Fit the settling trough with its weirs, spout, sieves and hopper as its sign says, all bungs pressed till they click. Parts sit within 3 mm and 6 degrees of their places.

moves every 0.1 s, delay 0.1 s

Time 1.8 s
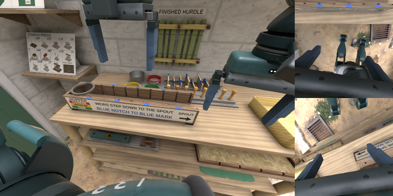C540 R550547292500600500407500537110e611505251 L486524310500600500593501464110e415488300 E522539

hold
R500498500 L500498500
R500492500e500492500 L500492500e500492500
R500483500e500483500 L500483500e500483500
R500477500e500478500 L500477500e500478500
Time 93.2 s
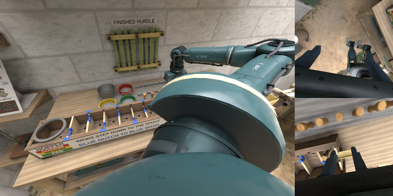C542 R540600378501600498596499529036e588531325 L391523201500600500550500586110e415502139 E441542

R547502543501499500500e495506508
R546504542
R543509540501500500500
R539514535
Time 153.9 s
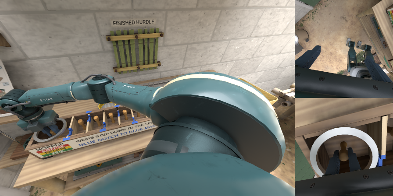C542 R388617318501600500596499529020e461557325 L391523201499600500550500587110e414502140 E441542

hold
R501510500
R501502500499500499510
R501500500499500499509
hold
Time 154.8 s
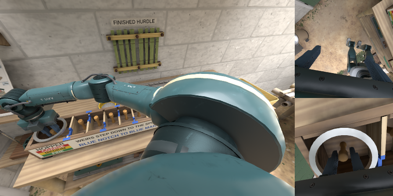C542 R389616317502600499596498529029e462556325 L391523201500600500550500586110e415502139 E441542

R502471502
R506466506
R520471516
R535479528500500500495
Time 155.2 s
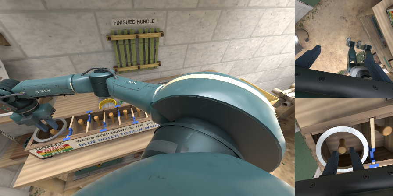C542 R390605318502600499596498529029e464552328 L391523201500600500550500587110e415502139 E441542

R544488536
R548495539500500500500
R551499540500500500500
R550500539
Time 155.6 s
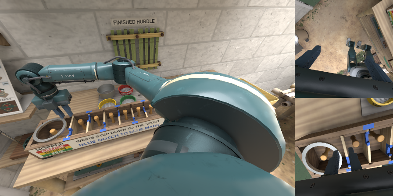C542 R411599334501600500596499529024e486550348 L391523201500600500550500587110e415502139 E441542

R551500540500500500500
R550500539
R550500540
R550500539
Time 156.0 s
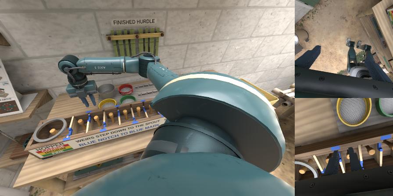C542 R432599351501600500596499529024e509550357 L391523201500600500550500587110e415502139 E441542

R550500539
R550500540501500500500
R550501540
R550503539500500500500
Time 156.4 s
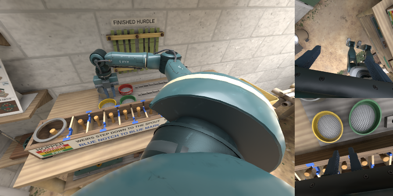C542 R452599366500600500596500529024e526548359 L391523201500600500550500587110e415502139 E441542

R548511538
R545522535
R535536527
R524544518
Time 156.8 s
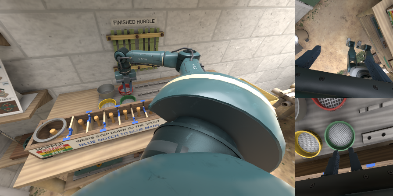C542 R472604382500600500596500529024e542547357 L391523201500600500550500587110e415502139 E441542

R512538509
R504526504
R500513500
hold
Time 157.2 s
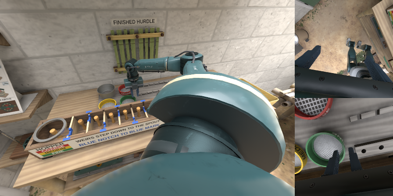C542 R479620387500600500596500529024e544549356 L391523201500600500550500587110e415502139 E441542

R500500500
hold
R500501500
R501508500
R502516500500499501500
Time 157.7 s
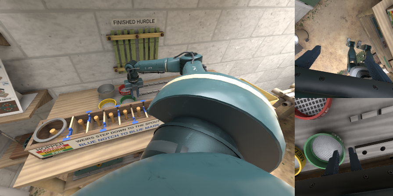C542 R479621387500600500596500529024e544550356 L391523201500600500550500587110e415502139 E441542

R502520500
R501519499500500500476
R499511499
R499504500
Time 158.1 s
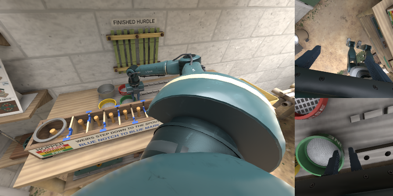C542 R479629387500600500596500530019e543552356 L391523201500600500550500587110e415502139 E441542

hold
R501500500
hold
hold
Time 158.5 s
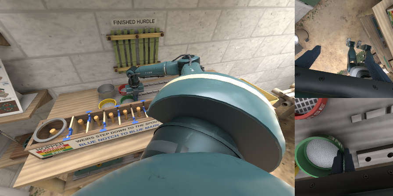C542 R479629387500600500596500530005e543552356 L391523201500600500550500587110e415502139 E441542

hold
R500490500
R500477500
R497457499
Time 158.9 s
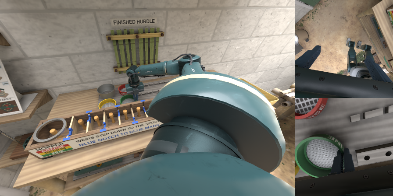C542 R479626387500600500596500530004e544551356 L391523201500600500550500587110e415502139 E441542

R494444496
R483443486e498487502
R469451474
R457466465
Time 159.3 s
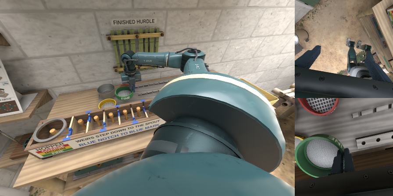C542 R474604383500600501596500530004e545546356 L391523201500600500550501587110e415502139 E441542

R450480459
R448490456
R448494455
R448496455
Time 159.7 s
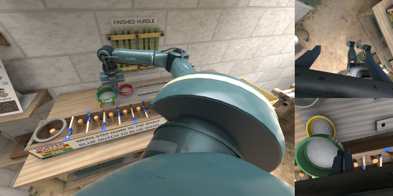C542 R451596363500600501595499530004e525548359 L391523201500600500550501587110e415502139 E441542

R447496455e448500496
R447495455e444500491
R448495455e443501486
R449496455e443501481
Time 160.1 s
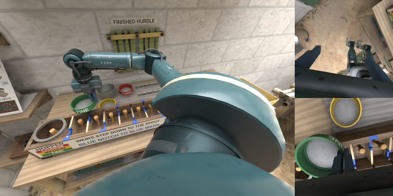C542 R428594343501600500596499530004e501548355 L391523201500600500550501586110e415501139 E441542

R448497456e446498477
R450501457
R454506460500500500500
R468512471
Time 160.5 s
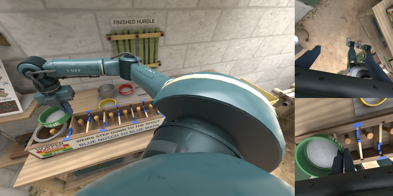C542 R409594327501600500596499530004e483548347 L391523201500600500550501587110e415502139 E441542

R483515485
R494511496
hold
R500500500
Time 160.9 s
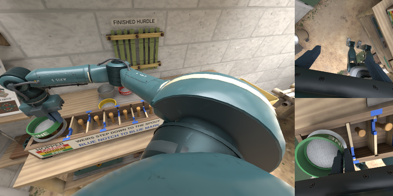C542 R402599321501600501596499530004e474550339 L391523201500600500550501587110e415502139 E441542

hold
hold
R501501500500500501500
R501503500
R501507500500500501500
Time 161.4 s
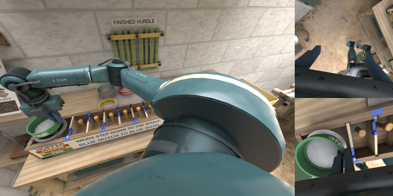C542 R402599321500600501596500530004e474550340 L391523201500600500550500587110e415502139 E441542

R500511500
R500512500
R500510500
hold
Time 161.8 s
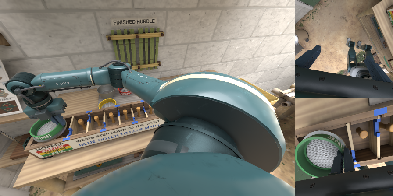C542 R402604321500600501596500530004e475553340 L391523201500600500550500587110e415502139 E441542

hold
R500500500
hold
R500501500500500500515
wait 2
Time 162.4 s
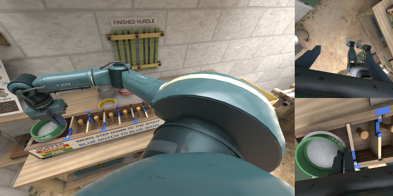C542 R402604321500600500596500530012e475553340 L391523201500600500550500587110e415502139 E441542

hold
R500498500
R500491500
R500482501
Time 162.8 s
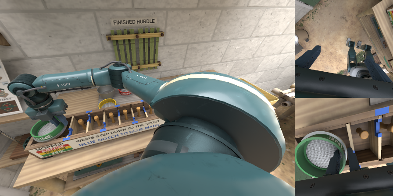C542 R402604321500600500596500530019e475553340 L391523201500600500550500587110e415502139 E441542

R504475506
R511472514
R523479529
R533488542500500500504
